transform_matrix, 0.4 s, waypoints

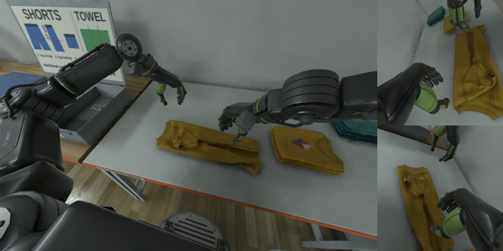R 380 -36 147, -1 -1 -100, 74 67 -1, 42, tips 15 18 124, 21 76 125, 4 76 125, -13 76 121, -28 77 109. L 481 197 153, 0 -1 -100, -46 89 -1, 42, tips 15 -19 124, 21 -75 125, 4 -75 125, -13 -76 121, -27 -78 109. Base. Camera 99 22 459, 65 18 -73, 27 -96 0
right matrix: -0.669 0.743 -0.008 0.380 0.743 0.669 -0.013 -0.036 -0.004 -0.015 -1.000 0.147; gripper: 0.042; thumb: 0.015 0.018 0.124; index: 0.021 0.076 0.125; middle: 0.004 0.076 0.125; ring: -0.013 0.076 0.121; little: -0.028 0.077 0.109
left matrix: -0.890 -0.457 0.002 0.481 -0.457 0.890 -0.006 0.197 0.001 -0.006 -1.000 0.153; gripper: 0.042; thumb: 0.015 -0.019 0.124; index: 0.021 -0.075 0.125; middle: 0.004 -0.075 0.125; ring: -0.013 -0.076 0.121; little: -0.027 -0.078 0.109
base: 0.000 0.000 0.000

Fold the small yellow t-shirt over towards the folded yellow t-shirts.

right matrix: -0.835 0.550 -0.004 0.368 0.550 0.835 -0.009 0.121 -0.002 -0.009 -1.000 0.121; little: -0.027 0.078 0.109
left matrix: -0.988 -0.157 0.005 0.489 -0.157 0.987 -0.010 0.218 -0.004 -0.010 -1.000 0.124; thumb: 0.015 -0.018 0.124
